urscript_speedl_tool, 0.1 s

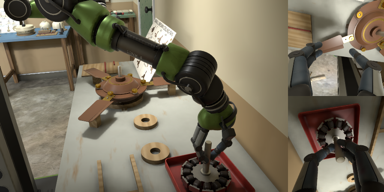R 150 434 511, -10 99 -3, -98 -11 -19, 2, tips 0 -10 145, 12 11 146, -12 8 147. L -200 312 1175, 0 100 1, 24 1 -97, 69, tips 0 44 146, 12 -42 147, -12 -43 147. Base. Camera 526, -2 45 89, 100 4 0

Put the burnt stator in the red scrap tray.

speedl(in_tool([-0.006, -0.001, -0.011, 0.00, 0.00, 0.00]), a=5) # right
rq_move(255) # right
set_thumb([0.000, -0.081, 0.021]) # right
set_index([0.000, 0.081, 0.030]) # right
set_middle([0.000, 0.071, 0.020]) # right
speedl(in_tool([0.000, 0.000, 0.000, 0.00, 0.00, 0.00]), a=5) # left
rq_move(115) # left
set_thumb([0.000, 0.000, 0.000]) # left
set_index([0.000, 0.000, 0.000]) # left
set_middle([0.000, 0.000, 0.000]) # left
set_base([0.000, 0.000, 0.00])
